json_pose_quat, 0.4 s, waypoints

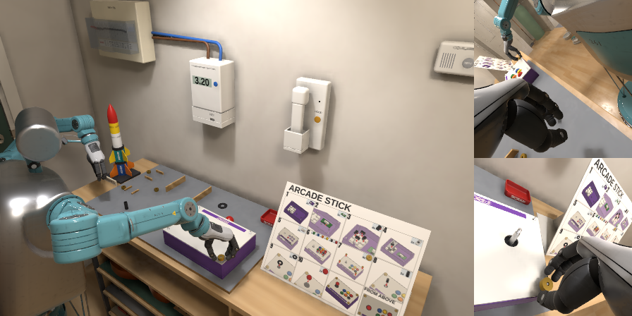R 362 -576 95, 0 0 -100, 76 -66 0, 26, tips 14 26 124, 24 67 125, 6 67 125. L 387 76 143, 0 0 -100, 18 98 0, 15, tips 15 -32 124, 24 -62 125, 6 -61 125. Base. Camera -238 -1089 842, 71 53 -46, 59 -80 -1
{"right": {"position": [0.362, -0.576, 0.095], "rotation": [0.001, 0.910, 0.415, -0.001], "gripper": 0.026, "thumb": [0.014, 0.026, 0.124], "index": [0.024, 0.067, 0.125], "middle": [0.006, 0.067, 0.125]}, "left": {"position": [0.387, 0.076, 0.143], "rotation": [0.000, 0.089, 0.996, 0.001], "gripper": 0.015, "thumb": [0.015, -0.032, 0.124], "index": [0.024, -0.062, 0.125], "middle": [0.006, -0.061, 0.125]}, "base": [0.000, 0.000, 0.000]}

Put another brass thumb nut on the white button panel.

{"right": {"position": [0.365, -0.568, 0.124], "rotation": [-0.002, 0.879, 0.476, 0.001], "middle": [0.005, 0.067, 0.125]}, "left": {"index": [0.024, -0.061, 0.125]}}
